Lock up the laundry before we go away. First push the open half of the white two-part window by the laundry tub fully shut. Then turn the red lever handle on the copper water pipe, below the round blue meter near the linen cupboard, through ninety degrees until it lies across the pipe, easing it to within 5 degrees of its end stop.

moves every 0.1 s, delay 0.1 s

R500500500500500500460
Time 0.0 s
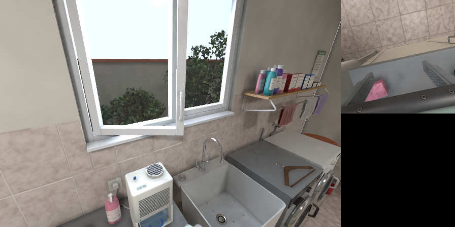C521 R507703321500600500414500449110e537636277 E470520

R500494504503500501460
R500484511507501502460
R501474519511502504500
R500467525515503506500
R501463527517503506460
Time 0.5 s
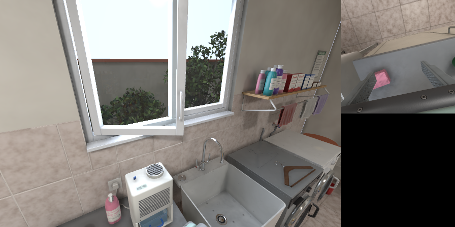C521 R506695326496599512413503451099e541633275 E470520

R501461527518502507460
R502460528518502507460
R501458528518502508460
R501458527518503508460
R502457527518502508460
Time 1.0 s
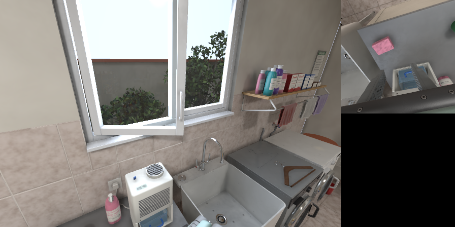C521 R507674341486589543410506456054e551626270 E470520

R502457526518502508460
R503456526518502508460
R503455525518502508500
R503453524518502508500
R503451523519502508500
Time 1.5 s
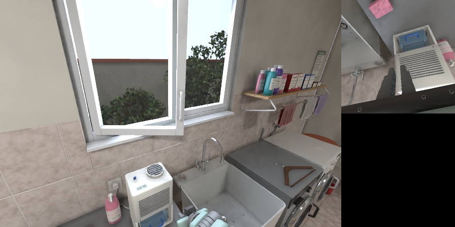C521 R508651354477569568408507462009e558621266 E470520

R504451522519501508500
R504450520519501508500
R504448519519502509500
R503448517519502509500
R504449516518503508500
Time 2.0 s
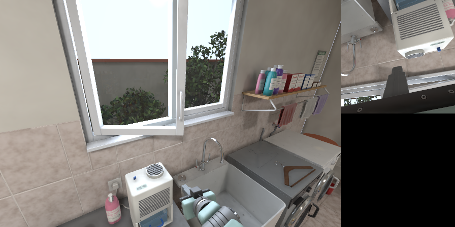C521 R509625364472541587406504467000e562620262 E470520

R505449513518503508500
R504451510518503507500
R505459507515502506500
R503467505512502505500
R503479503508502503500
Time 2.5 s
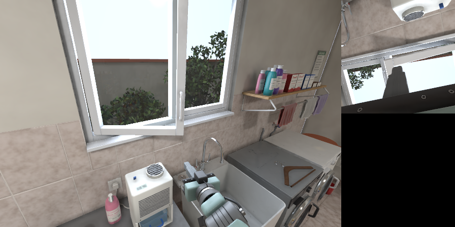C521 R511600370472512595404501472000e562620262 E470520

Re488533519
R501498501501500501500
hold
hold
R500500500
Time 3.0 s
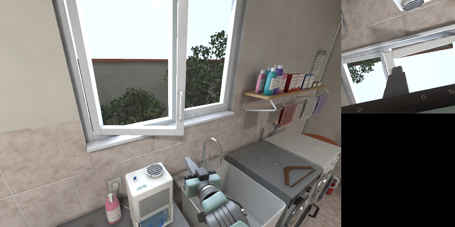C521 R512597370473506596404500473000e559628267 E470520

B501499500
R500500500 B508496500
B519491501
B531486501
B541481501
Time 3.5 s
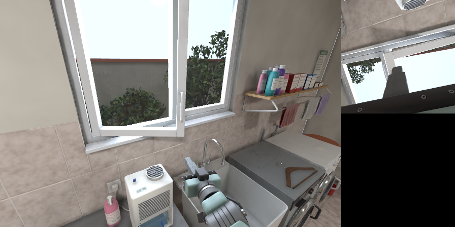C521 R512597370473506596404500473000e559628265 E470520

B549477502
B553475502
B554474502
B551476502
B545479501
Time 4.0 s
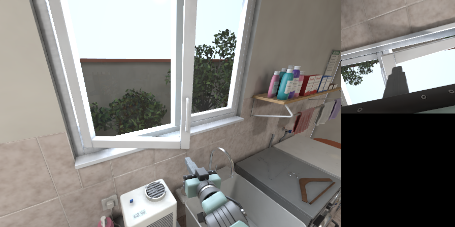C521 R512597370473506596404500473000e559628264 E470520

B537482501
B527487501
B515493501
hold
hold
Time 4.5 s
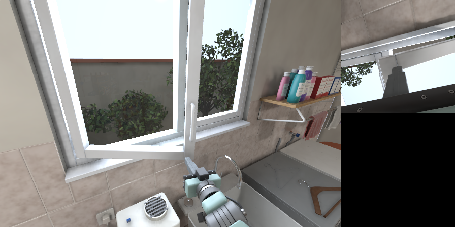C521 R512597370473506596404500473000e559628267 E470520

hold
hold
hold
R501502510
R502504520500501500500
R502504525
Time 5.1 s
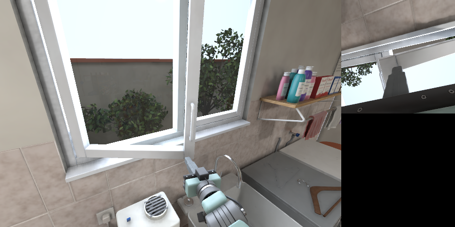C521 R512597372473506596404500473000e558628268 E470520

R501502524
R501501525
R500499526
R499500530500501500500
R498500533
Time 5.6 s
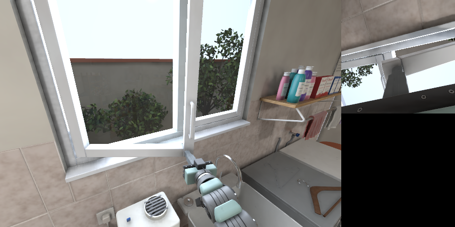C521 R513598385474506596404500474000e552629277 E470520

R497500538
R496499540
R494500541
R493501540
R491500540
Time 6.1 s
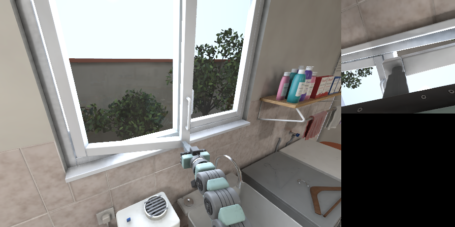C521 R510598405474506596404500474000e539628292 E470520

R489500540
R488499539
R488501537
R487501533
R487500529
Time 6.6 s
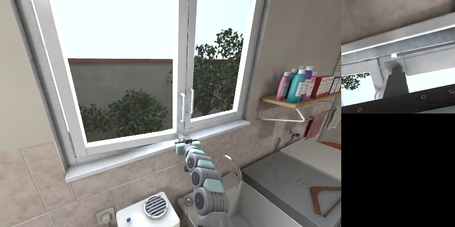C521 R505598425474506596404500474000e523622307 E470520

R489499524
R491500520
R493500515
R495500511
hold
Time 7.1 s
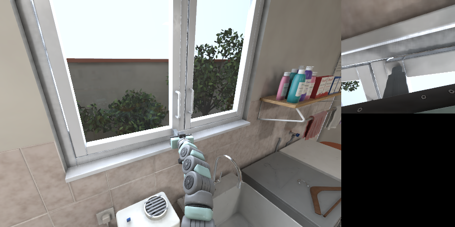C521 R499598437474507596403500474000e515615315 E470520

R499501502500501500500
hold
R499500500
hold
hold
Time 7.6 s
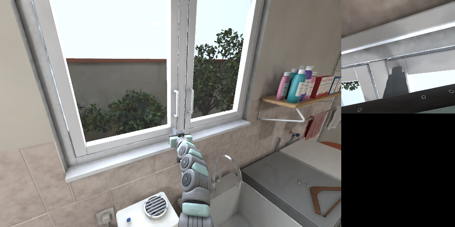C521 R498598439475506597403500475000e514613316 E470520

R494501487500499500500
R486501474500497500500
R478501463500496500500
R475499459500496500500
R471500456500495500500
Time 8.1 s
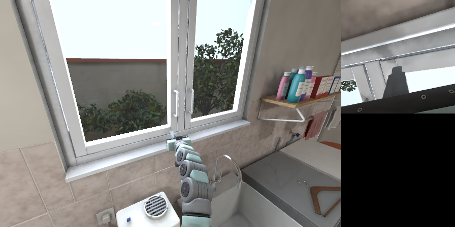C521 R494598429472506596404500472000e514620310 E470520

R470500456500495500500
R469501455500495500500
R468501455500495500500e514508474
R469501455500495500500e514505476
R466505457499494499500
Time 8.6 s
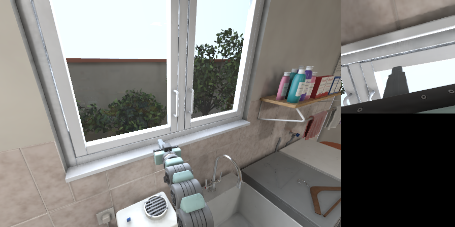C521 R479598405466507594406500466000e520628296 E470520

R467504457499494500500
R470503457500495500500
R469502456500496500500
R468502456500496500500
R468504457499496500500
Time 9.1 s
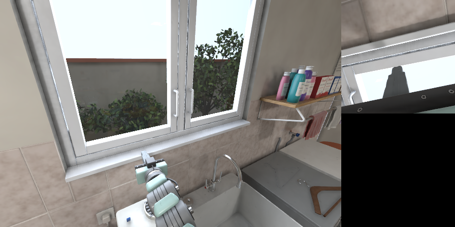C521 R462600382459508591409500459000e523630286 E470520

R467504459499496500500
R467503462499497500500
R467503465500497500500
R471504473
R477503481
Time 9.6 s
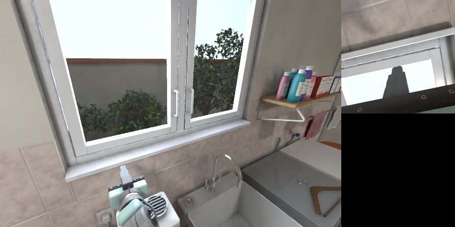C521 R446602361454509589411500454000e517634280 E470520

R487502491499499499500
hold
R499499500
hold
hold
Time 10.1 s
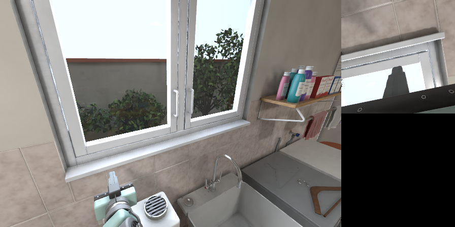C521 R440603356453510588412500453000e512635279 E470520

hold
E502500
E514503
E538508
E568514
E598521
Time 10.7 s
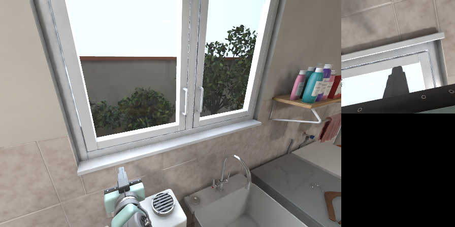C522 R452602360462510592408500461000e517634278 E476521

E624526
E643530
E654532
E655532
E647531
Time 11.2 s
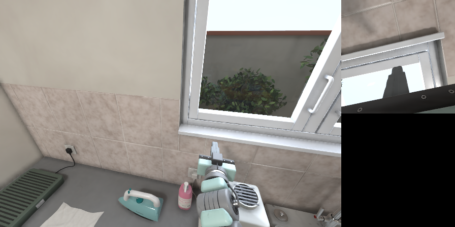C531 R551599358532510594405500532000e545631252 E517530

E631527
E607522
E576516
E544509
hold
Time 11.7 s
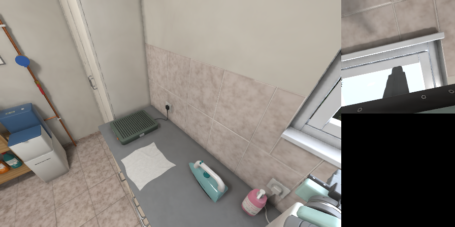C538 R617596302581510558442500581000e551628220 E553537

hold
hold
hold
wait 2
B500501501
B502504505
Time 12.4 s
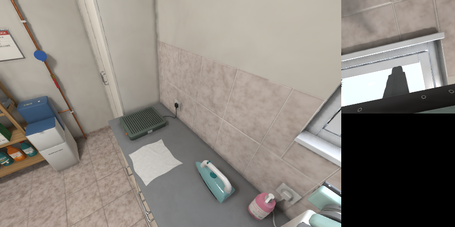C539 R620596297583510554445500584000e551628218 E555538

B505510513
B508517523
B512524532
B515530540
B517536547
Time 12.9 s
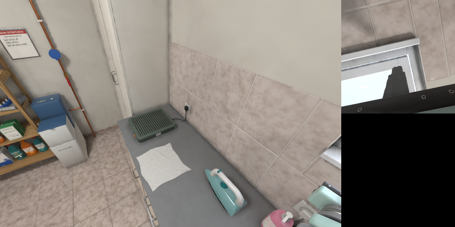C539 R620596297583509554445500584000e551628215 E555538

B519541555
B521546561
B523550566
B525553571
B526556575
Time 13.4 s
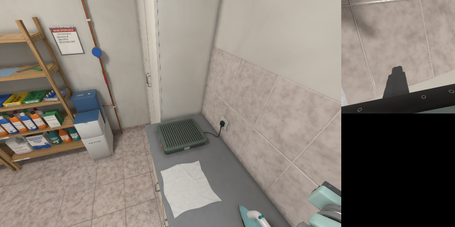C539 R620596297583509554445500584000e552628212 E555538

B526559577
B526560578
B526560579
B526560579
B526559578
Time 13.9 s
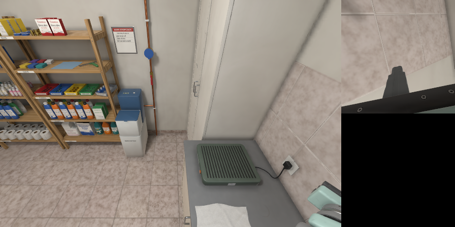C539 R620596297584509554446500584000e552628211 E555538

B526557575
B525554571
B523550567
B521546562
B519541555
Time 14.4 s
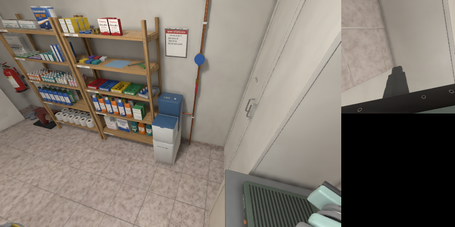C539 R620596297584509554446500584000e551628213 E555538

B517536548
B515530541
B512524533
B509518524
B506511515
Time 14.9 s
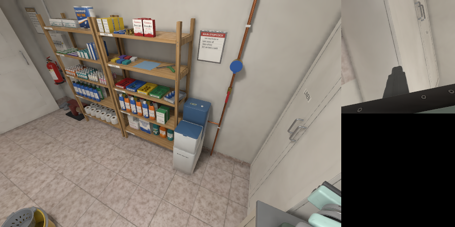C539 R620596297584509554446500584000e551628216 E555538

B503505506
B503502501
B507503500
R500500500 B513505502
B519508503
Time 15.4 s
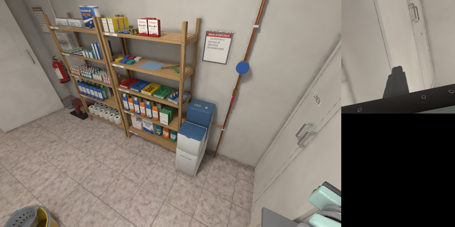C539 R620596297583510554445500584000e550628217 E555538

B525511504
B531513505
B536515506
B540517507
B545519507
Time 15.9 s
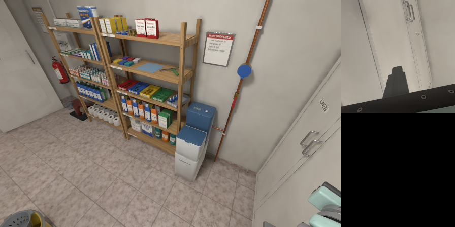C539 R620596297583509554445500584000e549628215 E555538

B549520507
B552522508
B555524509
B559525509
B561526510
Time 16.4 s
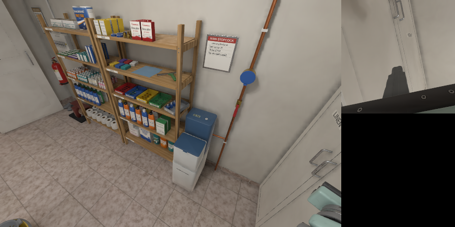C539 R620596297583509554445500584000e549628214 E555538

B563526510
B564527510
B565528510
B565528510
B565528510
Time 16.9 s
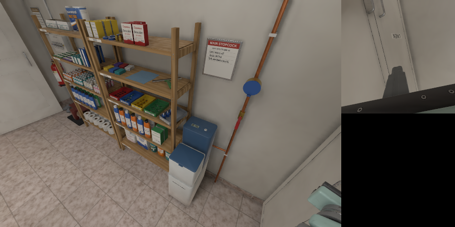C539 R620596297583509554445500584000e549628214 E555538

B565527511
B564527511
B562526510
B560525509
B558524509
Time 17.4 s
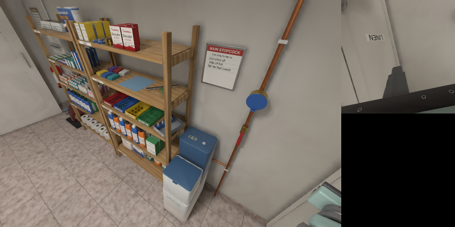C539 R620596297583509554445500584000e549628214 E555538

B555523508
B551522508
B546520508
B542518507
B538516506
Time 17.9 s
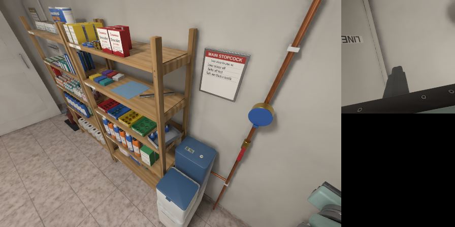C539 R620596297583509554445500584000e549628215 E555538

B534514505
B528512504
B523509503
B517507503
B511505502
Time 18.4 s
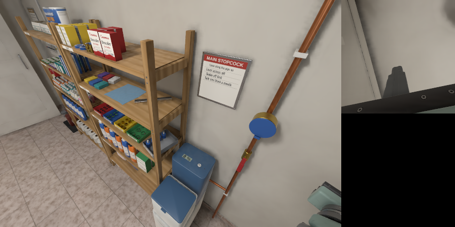C539 R620596297583509554445500584000e550628217 E555538

B505502501
hold
hold
hold
hold
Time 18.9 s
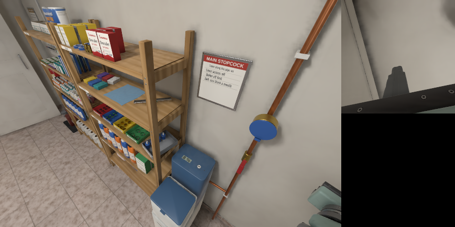C539 R620596297583510554445500584000e551628218 E555538

R493511507500499500540
R486522514500498500540
R480532520500498501540
R478537523499498501540
R476542526499497501540
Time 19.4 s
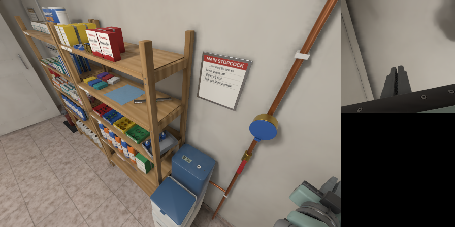C539 R614606303582510556443500582008e546634220 E555538

R476543526499496500540
R476543527499496501540
R477543526500496501540e481524508
R478544526500496501540
R478544526499496501539
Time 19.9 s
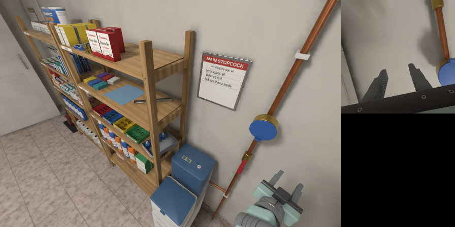C539 R602629317578511561438501579053e535648225 E555538

R479544526499496501500
R480544526499496501500
R481546525499495501500
R482546526499495501500
R485546525499495501500
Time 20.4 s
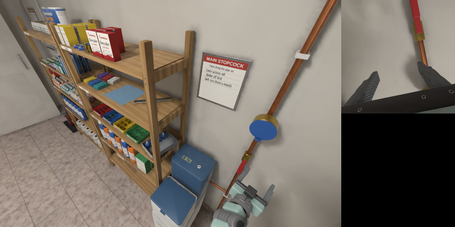C539 R591653330573513567433501574088e524662231 E555538

R486546526500495501500
R489548524499495502500e487520512
R490549524499494502500
R494546522499493502500
R498544519499494502500
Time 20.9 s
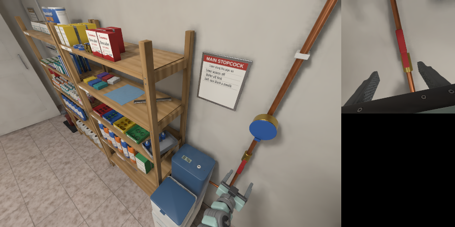C539 R584679344566515573426501567088e515675238 E555538

R503535514499495501500
R504526510499496501500
R504514504
R503503501500499501500
hold
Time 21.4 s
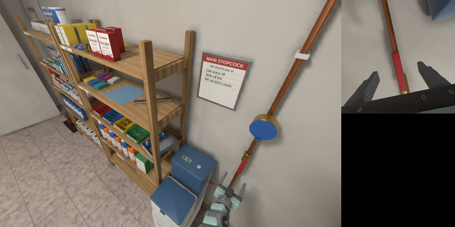C539 R584693350561517578421500562088e513680243 E555538

hold
R501500500
hold
hold
R501500500
R501500500
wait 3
